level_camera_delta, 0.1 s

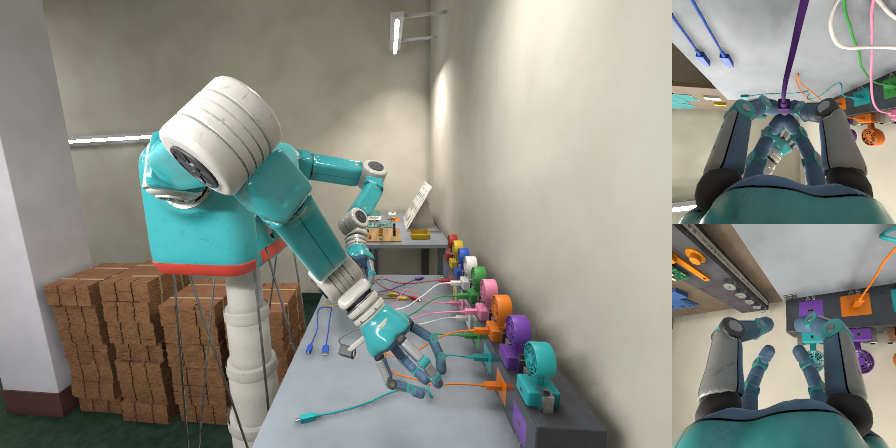R 127 341 471, 64 71 -30, 76 -50 42, 34, tips 0 -24 123, 24 0 123, 0 24 123, -24 0 123. L 53 345 843, 5 71 -70, 67 50 55, 5, tips 0 14 121, 13 0 121, 0 -5 118, -6 0 118. Base. Camera 465, -1 19 98, 100 5 0

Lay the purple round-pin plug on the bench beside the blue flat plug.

R500500500500500500499i501500500m500501500r500500499 L473543472500500500495t500484491i477500485m500513491r514500490 B500500500
